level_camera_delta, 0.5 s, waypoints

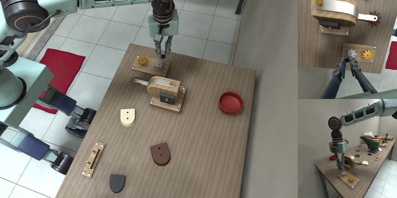R 15 663 552, 0 100 0, -100 0 -6, 15. Base. Camera 746, -5 88 47, 100 6 0

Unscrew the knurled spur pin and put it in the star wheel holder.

R500516493500500500486 B500500500
